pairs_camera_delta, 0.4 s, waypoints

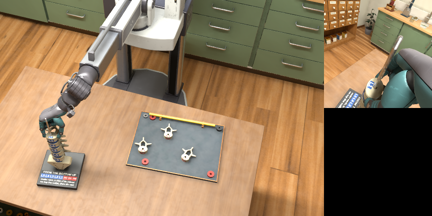R -424 102 1596, -7 84 53, -100 -6 -3, 19, tips 15 19 122, 15 73 123, 7 32 70, -8 29 64, -17 31 56. Base. Camera 1615, 3 -60 -80

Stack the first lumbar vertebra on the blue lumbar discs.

position x=+0 y=+0 z=+0 rotation rx=+0.1 ry=+0.0 rz=+0.0 grip=+8 thumb thumb_x=+0 thumb_y=-10 thumb_z=+2 index index_x=+0 index_y=+15 index_z=-1 middle middle_x=+0 middle_y=+1 middle_z=+5 ring ring_x=-1 ring_y=+0 ring_z=+2 little little_x=+1 little_y=+0 little_z=+2 | base forward=+1 left=+0 turn_left=+0.0
